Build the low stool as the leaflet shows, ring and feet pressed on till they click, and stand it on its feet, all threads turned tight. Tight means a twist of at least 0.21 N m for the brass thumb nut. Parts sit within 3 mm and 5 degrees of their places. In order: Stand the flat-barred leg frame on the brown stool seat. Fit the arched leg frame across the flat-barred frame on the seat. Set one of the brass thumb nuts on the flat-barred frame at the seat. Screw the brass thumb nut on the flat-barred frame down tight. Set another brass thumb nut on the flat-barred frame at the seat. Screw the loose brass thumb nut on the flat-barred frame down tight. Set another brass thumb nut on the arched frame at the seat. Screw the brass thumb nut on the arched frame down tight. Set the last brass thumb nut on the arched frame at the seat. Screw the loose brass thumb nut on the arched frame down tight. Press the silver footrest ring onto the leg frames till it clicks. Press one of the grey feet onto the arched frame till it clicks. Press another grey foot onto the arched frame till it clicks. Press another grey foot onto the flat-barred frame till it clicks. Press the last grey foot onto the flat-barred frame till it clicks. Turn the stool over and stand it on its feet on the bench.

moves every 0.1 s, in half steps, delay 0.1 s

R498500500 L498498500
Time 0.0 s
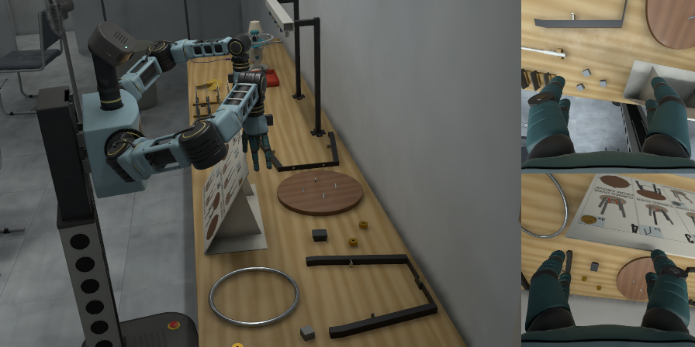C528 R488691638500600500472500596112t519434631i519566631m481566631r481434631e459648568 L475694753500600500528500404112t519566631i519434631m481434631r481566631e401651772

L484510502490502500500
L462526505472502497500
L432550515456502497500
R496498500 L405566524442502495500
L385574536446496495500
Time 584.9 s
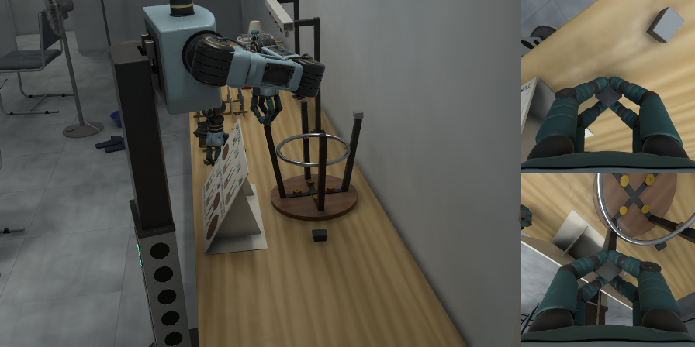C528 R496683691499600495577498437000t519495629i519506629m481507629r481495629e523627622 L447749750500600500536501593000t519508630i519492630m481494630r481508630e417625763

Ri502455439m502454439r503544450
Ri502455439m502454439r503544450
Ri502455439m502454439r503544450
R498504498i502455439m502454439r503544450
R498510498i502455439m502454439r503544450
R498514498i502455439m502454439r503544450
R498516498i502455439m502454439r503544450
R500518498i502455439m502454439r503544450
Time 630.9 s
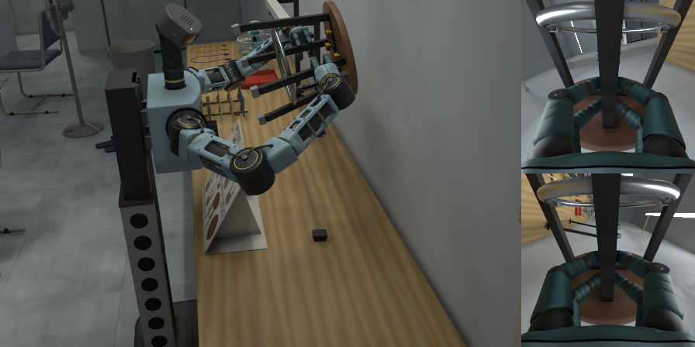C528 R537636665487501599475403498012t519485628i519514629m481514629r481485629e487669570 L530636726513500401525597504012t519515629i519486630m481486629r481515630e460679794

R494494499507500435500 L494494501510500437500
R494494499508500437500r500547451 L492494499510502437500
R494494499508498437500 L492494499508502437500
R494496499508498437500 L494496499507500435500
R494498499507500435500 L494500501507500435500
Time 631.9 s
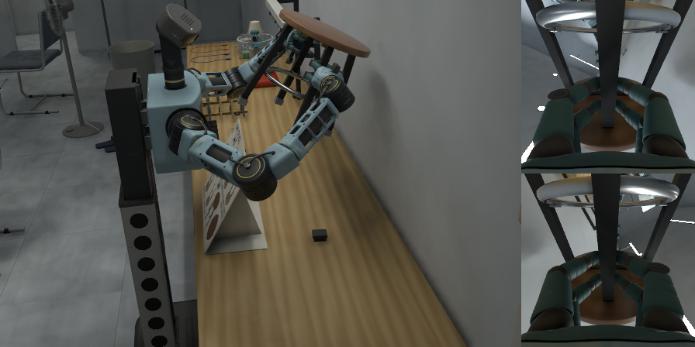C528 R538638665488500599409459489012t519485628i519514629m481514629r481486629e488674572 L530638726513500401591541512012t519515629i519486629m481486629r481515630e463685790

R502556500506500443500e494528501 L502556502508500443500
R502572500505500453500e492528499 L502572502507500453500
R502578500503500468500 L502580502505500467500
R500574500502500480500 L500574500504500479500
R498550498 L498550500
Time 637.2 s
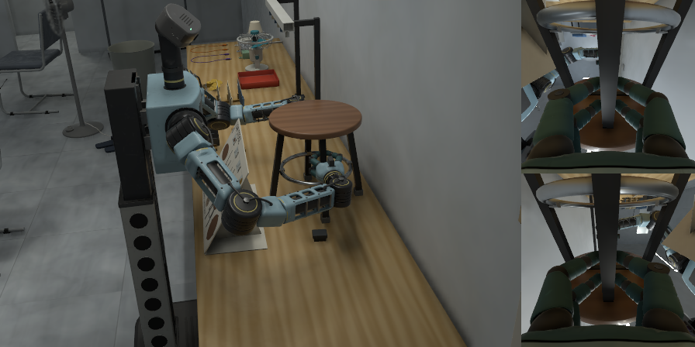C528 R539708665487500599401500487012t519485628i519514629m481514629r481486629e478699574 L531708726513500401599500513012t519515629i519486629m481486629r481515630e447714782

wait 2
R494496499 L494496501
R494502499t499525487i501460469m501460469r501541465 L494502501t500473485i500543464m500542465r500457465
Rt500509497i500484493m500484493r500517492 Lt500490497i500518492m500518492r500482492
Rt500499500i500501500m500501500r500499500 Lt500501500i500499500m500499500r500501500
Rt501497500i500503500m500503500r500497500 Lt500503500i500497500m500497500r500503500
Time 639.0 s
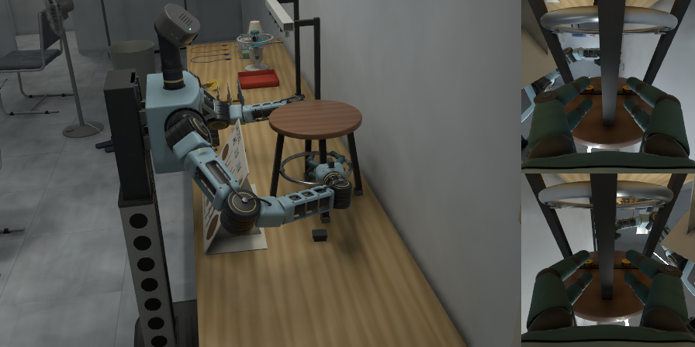C528 R539709662487501599401500487048t519468631i519532631m481532631r481468631e478699573 L530709729513500401599500513048t518532631i519468631m481468631r481532631e446714782

R509498415 L487498586
R509498413 L487498588
R508498419 L488498582
R507498429 L487498570
R503498451 L491498547
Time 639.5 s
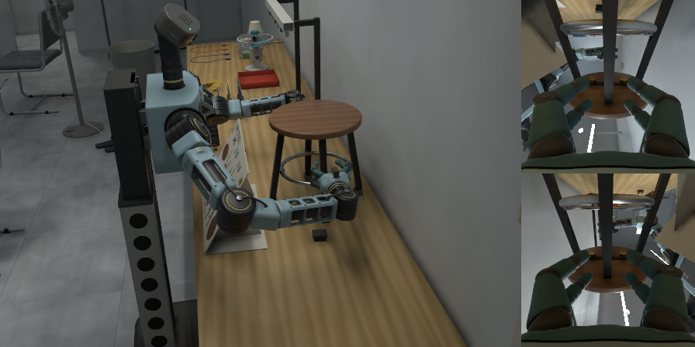C528 R541709646487501599401500487049t519467631i519532631m481533631r481468631e475696570 L528709745514500401599500514049t518533631i519468631m481468630r481533631e445710786

hold
hold
hold
R498498500
hold
hold
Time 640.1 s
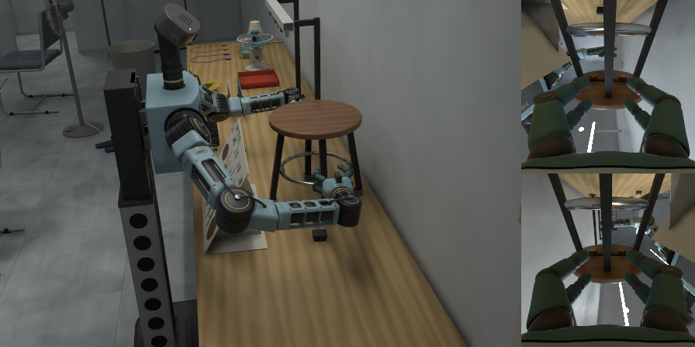C528 R542709640487501599401500487049t519467631i519532631m481533631r481468631e475695569 L527709751513500401599500513049t518533631i519468631m481468630r481533631e445708788

hold
R500500502
L498498498
hold
hold
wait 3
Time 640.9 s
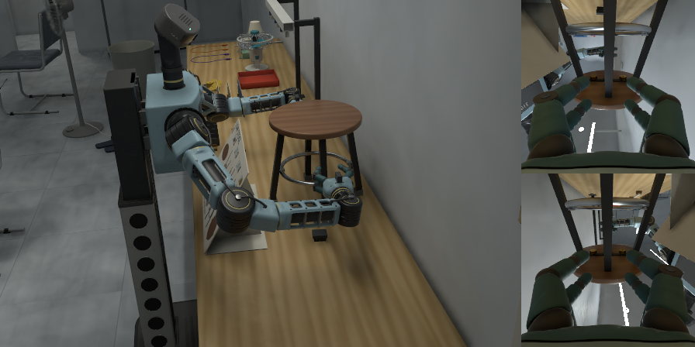C528 R542709640487501599401500487049t519467631i519532631m481533631r481468631e475695569 L527709751513500401599500513049t518533631i519468631m481468630r481533631e445708788

hold
hold
hold
hold
hold
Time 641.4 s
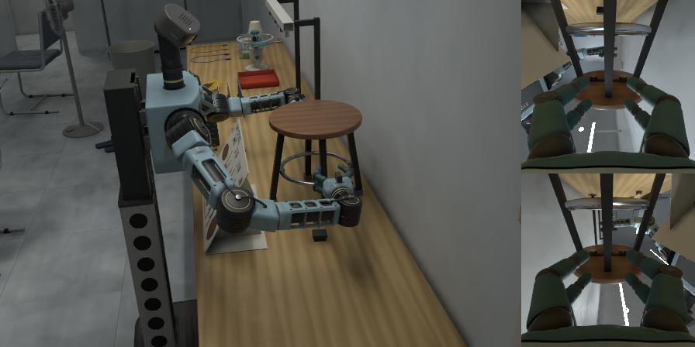C528 R542709640487501599401500487049t519467631i519532631m481533631r481468631e475695569 L527709751513500401599500513049t518533631i519468631m481468630r481533631e445708788

done
